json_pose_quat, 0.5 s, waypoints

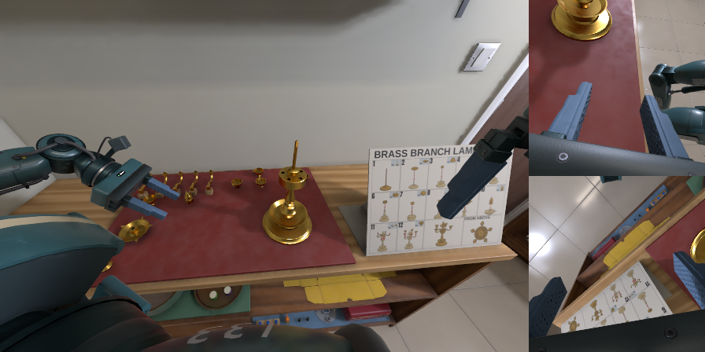R 319 -148 343, 0 0 -100, 0 100 0, 110. L 267 367 186, 29 -74 -61, -93 -37 0, 51. Base. Head 26 37. Camera 107 38 487, 72 35 -60, 44 -90 0
{"right": {"position": [0.319, -0.148, 0.343], "rotation": [0.000, 0.000, -1.000, 0.000], "gripper": 0.110}, "left": {"position": [0.267, 0.367, 0.186], "rotation": [0.250, 0.742, -0.503, 0.365], "gripper": 0.051}, "base": [0.000, 0.000, 0.000], "head": [0.451, 0.649]}

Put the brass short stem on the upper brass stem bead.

{"right": {"position": [0.320, -0.148, 0.343]}, "left": {"position": [0.144, 0.502, 0.112], "rotation": [0.282, 0.704, -0.545, 0.358]}}
